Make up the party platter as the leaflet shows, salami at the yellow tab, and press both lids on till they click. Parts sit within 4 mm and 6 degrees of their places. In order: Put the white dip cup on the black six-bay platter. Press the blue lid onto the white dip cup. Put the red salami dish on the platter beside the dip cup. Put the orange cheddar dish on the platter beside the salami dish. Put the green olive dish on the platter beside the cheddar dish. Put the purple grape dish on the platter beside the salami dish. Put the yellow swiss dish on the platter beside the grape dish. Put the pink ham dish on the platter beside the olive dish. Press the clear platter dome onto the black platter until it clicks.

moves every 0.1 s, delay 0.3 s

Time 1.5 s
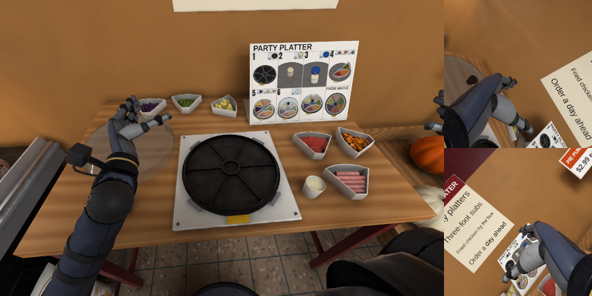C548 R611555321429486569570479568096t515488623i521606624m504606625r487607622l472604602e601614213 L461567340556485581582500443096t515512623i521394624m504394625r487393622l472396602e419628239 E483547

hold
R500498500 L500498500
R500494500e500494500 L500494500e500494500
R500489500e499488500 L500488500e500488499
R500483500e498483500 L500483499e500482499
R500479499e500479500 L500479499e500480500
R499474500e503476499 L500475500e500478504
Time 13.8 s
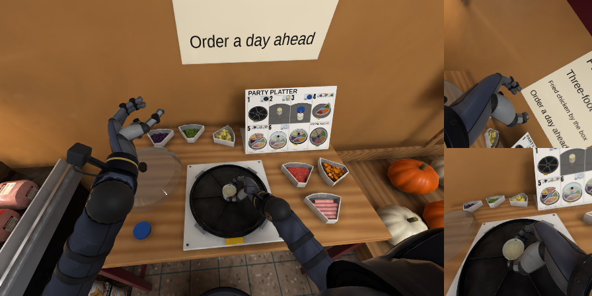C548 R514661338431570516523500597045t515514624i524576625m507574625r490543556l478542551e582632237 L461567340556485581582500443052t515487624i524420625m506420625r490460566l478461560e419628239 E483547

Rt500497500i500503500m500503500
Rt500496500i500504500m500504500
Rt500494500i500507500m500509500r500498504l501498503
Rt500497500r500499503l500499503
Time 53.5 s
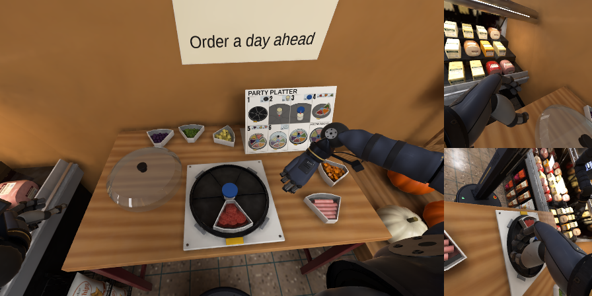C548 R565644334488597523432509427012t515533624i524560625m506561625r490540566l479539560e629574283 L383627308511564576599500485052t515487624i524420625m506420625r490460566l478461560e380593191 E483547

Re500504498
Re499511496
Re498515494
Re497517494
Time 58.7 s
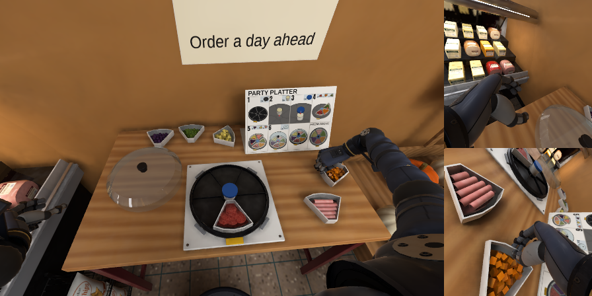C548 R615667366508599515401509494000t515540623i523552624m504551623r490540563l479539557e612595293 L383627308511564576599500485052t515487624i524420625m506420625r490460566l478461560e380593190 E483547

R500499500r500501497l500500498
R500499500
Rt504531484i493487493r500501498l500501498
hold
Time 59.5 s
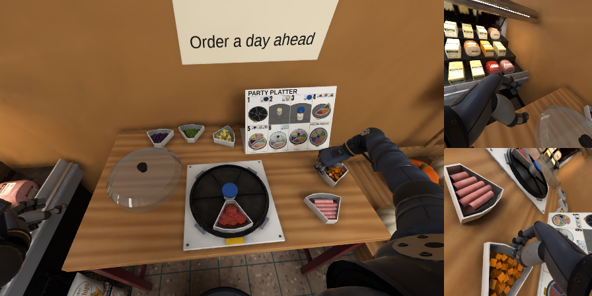C548 R615667366508599515401509494000t516540623i525550624m508552624r490541558l479540552e612595293 L383627308511564576599500485052t515487624i524420625m506420625r490460566l478461560e380593191 E483547

R494460494500496500500
R485458485500488500500i498483491r500501500l500501500e522481485
R475464476499480501500
R467477468499473501500
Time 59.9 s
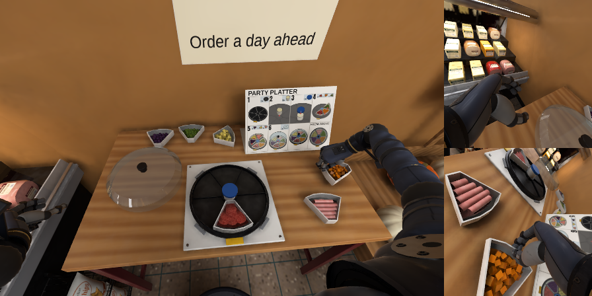C548 R614658365508599515401509492000t515540623i521552625m507551624r490542556l478541551e618592289 L383627308511564576599500485052t515487624i524420625m506420625r490460566l478461560e380593190 E483547

R463488464499468501500
R462496463499465501500
R462499466498465502500
R463501469498465502500
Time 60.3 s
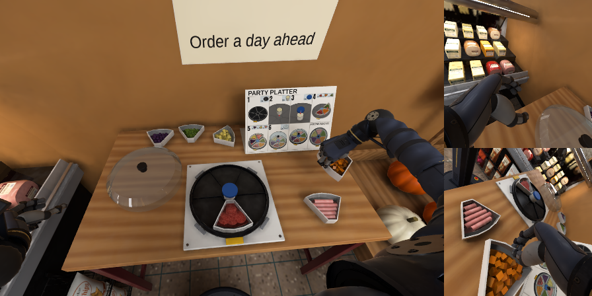C548 R602644354502599517409509460000t516540623i523551624m507551624r490543556l478542551e625585282 L383627308511564576599500485052t515487624i524420625m506420625r490460566l478461560e380593191 E483547

R464501472498465501500
R466500474499465501500
R467500477499465501500e491502515
R468500479498465500500e490496520
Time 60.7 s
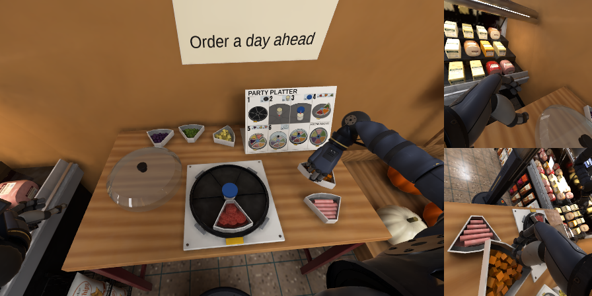C548 R585644339493599513442507419000t516540623i523551624m507551624r490543556l478542551e624588283 L383627308511564576599500486052t515487624i524420625m506420625r490460566l478461560e380593191 E483547

R470499482498466500500e488496522
R472500484498466500500e486496524
R473500486499466500500e483496525
R473499489499466500500e480496526
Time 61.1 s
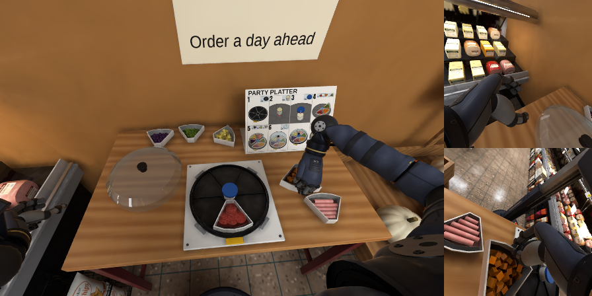C548 R570644329487599506492505400000t516540623i523551624m507551624r490543556l478542551e619588291 L383627308511564576599500486052t515487624i524420625m506420625r490460566l478461560e380593191 E483547

R475500491499466500500e478495527
R477503493499465499500e476494527
R478506496499466499500e474492527
R480509498499468499500e474489526
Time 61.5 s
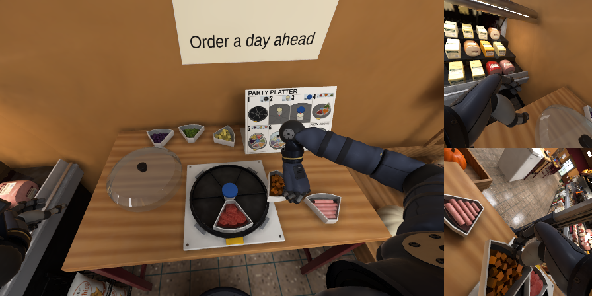C548 R558644323487599497544503410000t516540623i523551624m507551624r490543556l478542551e611586302 L383627308511564576599500486052t515487624i524420625m506420625r490460566l478461560e380593191 E483547

R484511500499472499500e476490522
R489507500499480500500e483489516
R493502500500488500500e489489511
R498499500500494500500e494493506
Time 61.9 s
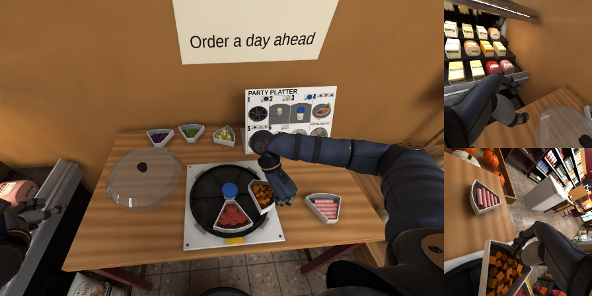C548 R550648322492599489582500443000t516540623i523551624m507551624r490543556l478542551e600582313 L383627308511564576599500486052t515487624i524420625m506420625r490460566l478461560e380593191 E483547

hold
R500500500
hold
hold
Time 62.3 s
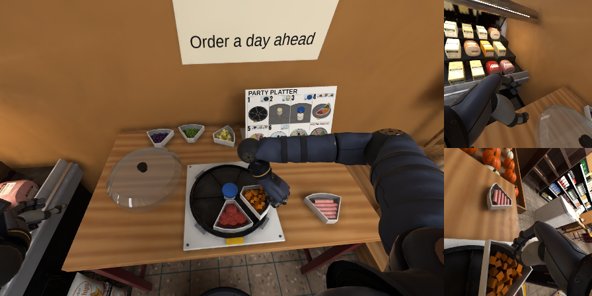C548 R547649322495599487591499457000t516540623i523551624m507551624r490543556l478542551e597579316 L383627308511564576599500485052t515487624i524420625m506420625r490460566l478461560e380593191 E483547

hold
R499504500500500499500
R498509501499500497500e489500506
R496515502498500495500e483500509
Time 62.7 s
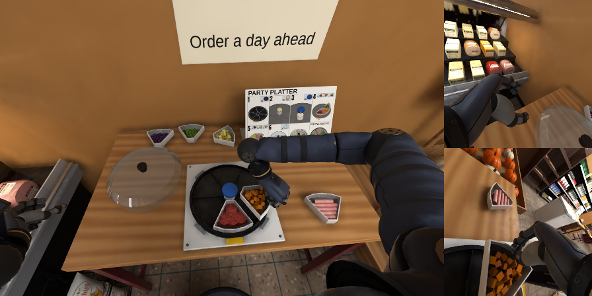C548 R547649322495599487590500457000t516540623i523551624m507551624r490543556l478542551e597579316 L383627308511564576599500485052t515487624i524420625m506420625r490460566l478461560e380593190 E483547

R493519503497500494500e477501511
R492516503497500496500e478501510
R492509504499499498500e483500507
R493504503e488498505
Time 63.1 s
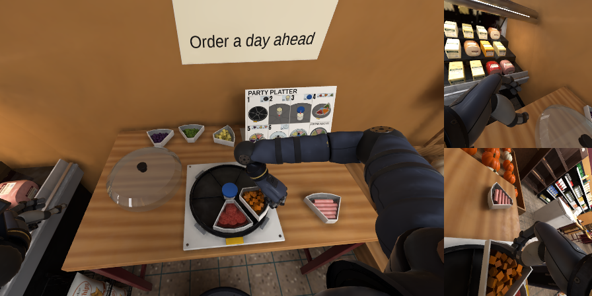C548 R546654322500599485590493457000t516540623i523551624m507551624r490543556l478542551e589580320 L383626308511564576599500485052t515487624i524420625m506420625r490460566l478461560e380593191 E483547

R496502502e492496504
R499502500501500502500e500494502
R502503499502500504500e506494500
R504504498503500506500
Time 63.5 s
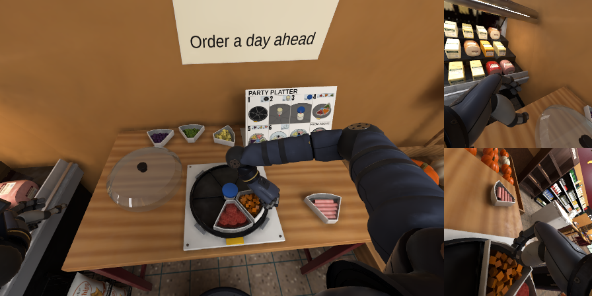C548 R543658324504598483590489458000t516540623i523551624m507551624r490543556l478542551e583579323 L383627308511564576599500485052t515487624i524420625m506420625r490460566l478461560e380593191 E483547

R505505498503500506500
R505505498502500506500
R503505498502500506500
R501505499503500505500
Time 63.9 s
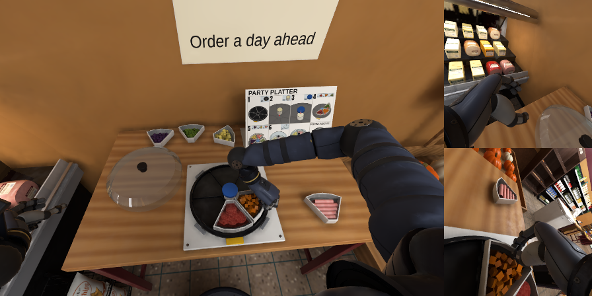C548 R544660323498599486591496458000t516540623i523551624m507551624r490543556l478542551e588577322 L383627308511564576599499485052t515487624i524420625m506420625r490460566l478461560e380593190 E483547

R500505500502500504500
R500502500501500503500
R500500500
hold
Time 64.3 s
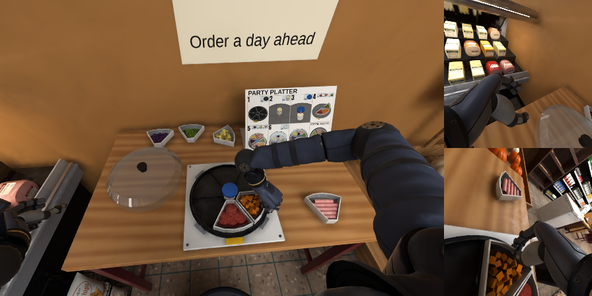C548 R544662323490599490591505458000t516540623i523551624m507551624r490543556l478542551e591577320 L383626308511564576599500485052t515487624i524420625m506420625r490460566l478461560e380593191 E483547

hold
hold
Rt503523489i497488494m498489494
Rt501508497i499496498m499496498
